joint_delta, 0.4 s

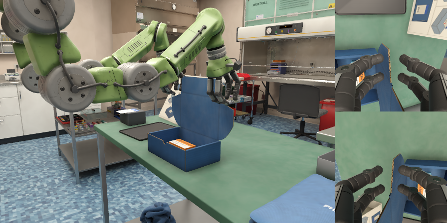R joints -4 13 65 49 126 139 -51, 638 -164 237, 32 1 -95, -95 -2 -32, 25, tips 19 -21 146, 18 20 146, -18 19 146, -18 -20 145. L joints -8 9 72 45 126 136 -42, 628 137 237, 32 1 -95, 95 5 32, 25, tips 18 21 146, 18 -20 146, -18 -20 146, -18 20 145. Torso joints 748. Base. Camera 6 -784 383, 52 82 -21, 84 -54 -1

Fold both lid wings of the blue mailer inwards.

R500492425550555425589489t500507501i500496502m500496502r500504501 L497486428552548424584489t500494502i500506501m500505501r500496501 B500500500
